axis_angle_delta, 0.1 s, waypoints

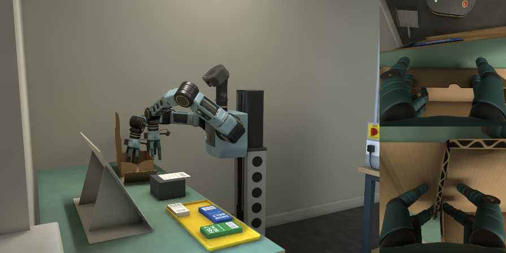R 533 -122 22, 20 2 -98, -9 100 0, 49, tips 19 -33 131, 19 33 131, -19 5 124, -19 -8 125. L 413 -37 71, 0 0 -100, -9 100 0, 112, tips 19 66 131, 19 -66 131, -19 -67 131, -19 66 131. Base. Camera 590 1737 456, -20 -97 -13, -98 21 -1

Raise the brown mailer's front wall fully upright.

right position: 0.2 0.0 0.2; rotation: -0.06 0.99 -0.16 0.5; gripper: 5.0; thumb: 0.0 0.0 0.0; index: 0.0 0.0 0.0; middle: 0.0 -1.4 -0.8; ring: 0.0 1.5 -0.9
left position: 0.9 0.1 -0.2; rotation: -0.01 -0.88 0.48 0.2; thumb: 0.1 0.1 -0.1; index: 0.0 0.1 0.1; middle: 0.0 0.2 0.1; ring: 0.0 -0.1 0.1
base: 0.0 0.0 0.0
